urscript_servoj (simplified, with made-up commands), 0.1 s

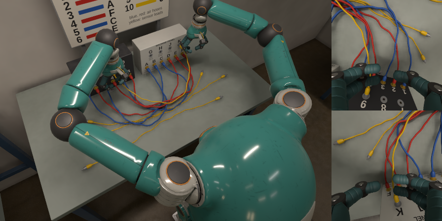R joints 107 61 -60 85 92 -103 -27, 572 -209 157, 6 -2 -100, 24 97 0, 20, tips 0 -19 129, 12 18 130, -12 18 130. L joints 111 63 -66 89 96 -100 -26, 560 199 156, 6 2 -100, -22 98 1, 21, tips 0 20 130, 12 -19 130, -12 -19 131. Torso joints 414. Base. Camera -43 353 850, 46 -32 -83, -53 -85 3
right: servoj([1.8668, 1.0658, -1.0406, 1.4905, 1.6026, -1.7991, -0.4758])
right: rq_move(214)
right: set_thumb([0.000, -0.019, 0.129])
right: set_index([0.012, 0.018, 0.130])
right: set_middle([-0.012, 0.018, 0.130])
left: servoj([1.9300, 1.0922, -1.1432, 1.5452, 1.6674, -1.7470, -0.4484])
left: rq_move(212)
left: set_thumb([0.000, 0.020, 0.130])
left: set_index([0.012, -0.019, 0.130])
left: set_middle([-0.012, -0.019, 0.131])
set_torso([0.414])
set_base([0.000, 0.000, 0.0000])

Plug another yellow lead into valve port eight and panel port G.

right: servoj([1.8441, 1.1316, -1.0312, 1.6222, 1.6471, -1.7971, -0.2519])
right: rq_move(213)
left: servoj([1.8879, 1.2127, -1.1246, 1.6749, 1.7088, -1.7404, -0.2822])
left: rq_move(211)
left: set_thumb([0.000, 0.019, 0.130])
left: set_middle([-0.012, -0.020, 0.130])
